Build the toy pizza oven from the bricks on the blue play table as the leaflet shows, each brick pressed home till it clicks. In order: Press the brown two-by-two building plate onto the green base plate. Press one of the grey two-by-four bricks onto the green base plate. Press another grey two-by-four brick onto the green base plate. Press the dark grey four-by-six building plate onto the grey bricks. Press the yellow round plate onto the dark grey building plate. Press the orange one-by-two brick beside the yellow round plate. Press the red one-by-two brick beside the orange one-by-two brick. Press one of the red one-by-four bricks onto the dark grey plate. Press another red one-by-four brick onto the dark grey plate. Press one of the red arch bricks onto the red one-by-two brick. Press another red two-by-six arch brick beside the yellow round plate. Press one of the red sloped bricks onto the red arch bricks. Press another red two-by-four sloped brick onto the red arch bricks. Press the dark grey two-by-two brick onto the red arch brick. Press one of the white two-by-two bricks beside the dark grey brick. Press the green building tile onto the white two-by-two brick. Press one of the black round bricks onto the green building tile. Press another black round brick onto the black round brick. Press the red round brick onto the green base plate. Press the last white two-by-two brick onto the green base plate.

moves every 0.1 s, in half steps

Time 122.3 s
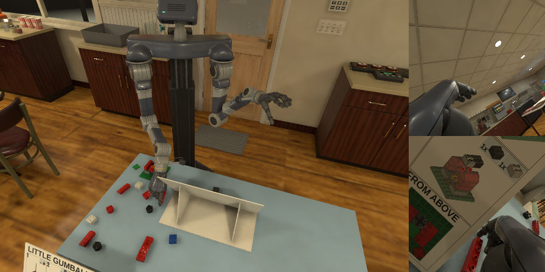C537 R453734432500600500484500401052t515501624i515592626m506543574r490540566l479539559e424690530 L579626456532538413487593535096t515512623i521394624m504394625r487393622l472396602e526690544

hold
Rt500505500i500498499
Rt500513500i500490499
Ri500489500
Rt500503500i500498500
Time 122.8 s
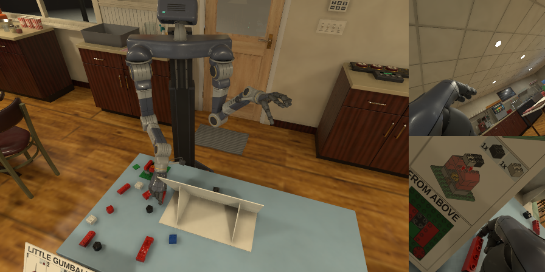C537 R453734432500600500484500401040t515510624i515586625m506543574r490540566l479539559e424690530 L579626456532537413487593535096t515512623i521394624m504394625r487393622l472396602e526690544

Rt500507500i500493500m500500499r500500498l500500499
Rt501513499i501486499m500500497r500500497l501500497
Rt501518499i501482499
Rt501517498m500500497r500500497l501501497
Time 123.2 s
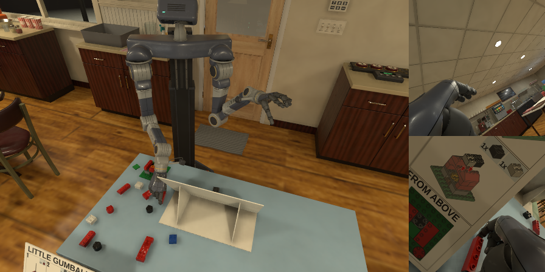C537 R453734432500600500484500401038t515511624i515584625m507543571r490540564l479539557e424690530 L579626456532537413487593535096t515512623i521394624m504394625r487393622l472396602e526690544

Rt501519498i501482499m500500497r500500497l501501497
Ri501482498m500500497
Rt501518498i501481498m500500497r500500497l500500498
R500494502m500500497l500500498
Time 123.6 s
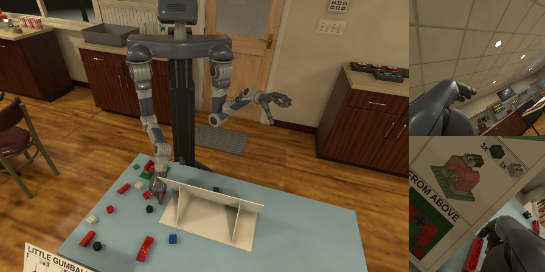C537 R453734432500600500484500401038t515511625i515584625m507544568r490540560l479540554e424690530 L579626456532537413487593535096t515512623i521394624m504394625r487393622l472396602e526690544

R498476504m500500497r500500497l500500498
R497456510
R489452540m500500497r499501498l500501499
R482456571
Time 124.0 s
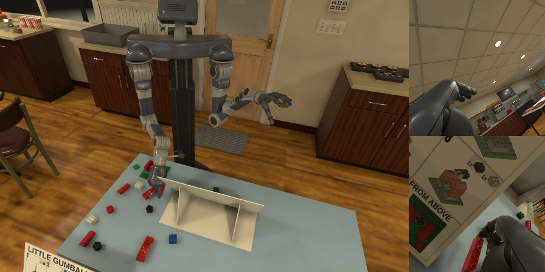C537 R452726436500600500484500401038t515511625i515584625m507544565r490540558l479540552e423690532 L579626456532538413487593535096t515512623i521394624m504394625r487393622l472396602e526690544

R476462587
R475468596m500502499r500501499l500501499
R475474600
R483482593
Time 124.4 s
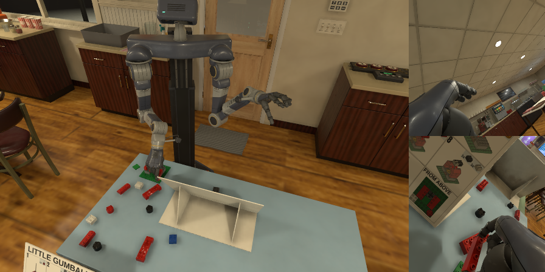C537 R447718458500600499484499401039t515511625i515584625m507545563r490542557l478542551e416689549 L579626456532537413487593535096t515512623i521394624m504394625r487393622l472396602e526690544

R525500559t500518498r500501499
R571520524
R593534503
R596538497
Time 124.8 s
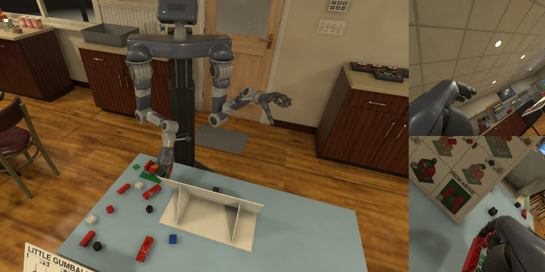C537 R462723463500600500484500401039t515511625i515584625m507545563r490542556l478542551e414689549 L579626456532538413487593535096t515512623i521394624m504394625r487393622l472396602e526690544

R586540498
R570540500
R544538501
R520532502
